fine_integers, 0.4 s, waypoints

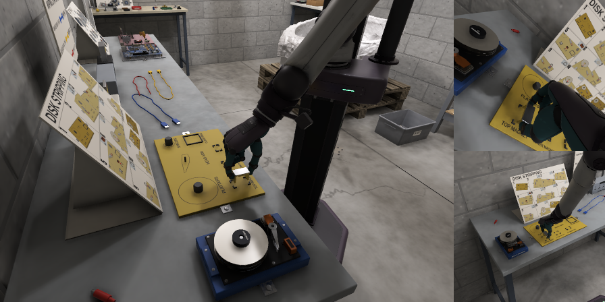R 499 -77 41, 0 0 -100, 77 -64 0, 19, tips 15 24 124, 14 70 125, 6 45 62, -10 43 56, -22 42 51. Base. Camera 966 131 451, -73 -39 -56, -48 88 2
49936,-7699,4082,28439,13275,-37,1898,1460,2370,12418,1430,7025,12512,625,4511,6246,-991,4313,5570,-2178,4161,5128,0,0,0

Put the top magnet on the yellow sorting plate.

50013,-7764,3441,28437,13277,-39,386,1687,5168,11520,1922,4132,11520,627,4513,6237,-1003,4341,5544,-2127,4115,5166,-10,-6,0
